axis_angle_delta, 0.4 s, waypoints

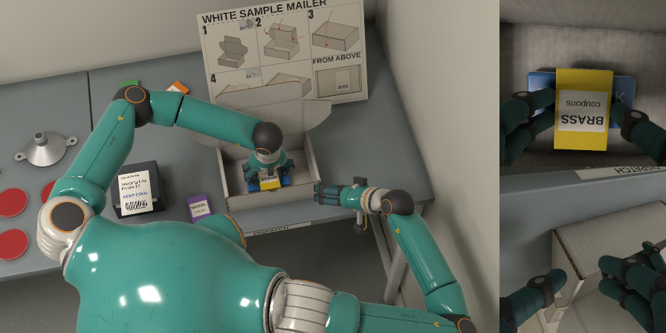R 426 -180 89, 30 73 -62, -62 64 45, 28, tips 0 -23 145, 12 22 146, -12 22 146. L 451 -21 42, 16 8 -98, 49 -87 1, 48, tips 0 33 146, 12 -32 147, -12 -32 147. Base. Camera -427 -372 1659, 47 21 -86, 33 -94 -6

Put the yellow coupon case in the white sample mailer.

right position: 0.0 0.0 0.0; gripper: 2.8; thumb: 0.0 0.0 0.0; index: 0.0 0.0 0.0; middle: 0.0 0.0 0.0
left position: 0.0 0.0 0.1; gripper: 5.9; thumb: 0.0 0.5 0.0; index: 0.0 -0.5 0.0; middle: 0.0 -0.5 0.0
base: 0.0 0.0 0.0
